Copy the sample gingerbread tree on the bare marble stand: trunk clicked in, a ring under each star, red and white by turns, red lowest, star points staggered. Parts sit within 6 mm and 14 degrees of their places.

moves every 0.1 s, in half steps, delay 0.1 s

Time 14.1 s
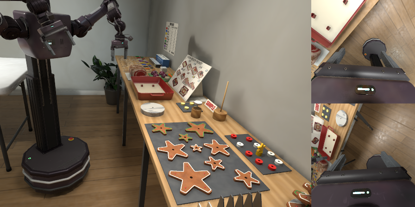C524 R387553511547588509433542438110e284503481 L442578601500600500443500418110e413491669

R504504459537576499500
R501506460537574499500
R499506458534574499500
R497508459534572499500
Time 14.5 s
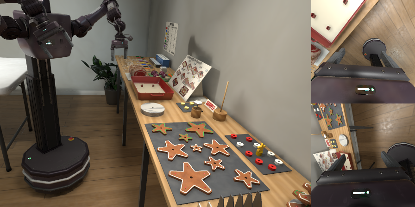C524 R388554502552585504415552498110e281508480 L442578601500600500443500418110e413491669

R496508461536570498500
R494508459536566498500
R493508461534564497500
R492510463533562498500
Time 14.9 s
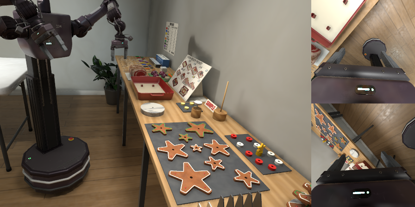C524 R387557493555583499429547553110e277514478 L442578601500600500443500418110e413491669

R491510464531560497500
R491510467529556496500e486512500
R490510469528552495500
R489510470527550496500
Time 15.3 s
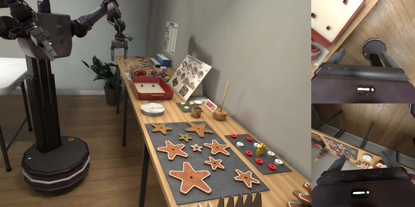C524 R385559485557582495461532586110e274518478 L442578601500600500443500418110e413491669

R488510472526546498500
R489508473522542496500
R490508476519538496500
R489508480518534498500
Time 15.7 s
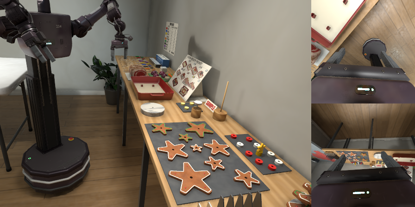C524 R383562478556582491493516598110e272521478 L442578601500600500443500418110e413491669

R490506483517532497500
R491506484515528496500
R492506487512522496500
R494504491508518498500
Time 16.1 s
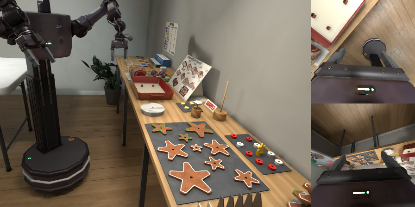C524 R381563475556582488514504599110e270523478 L442578601500600500443500418110e413491669

R495502494506514499500
R496502495506510499500
R497500498503506499500
hold
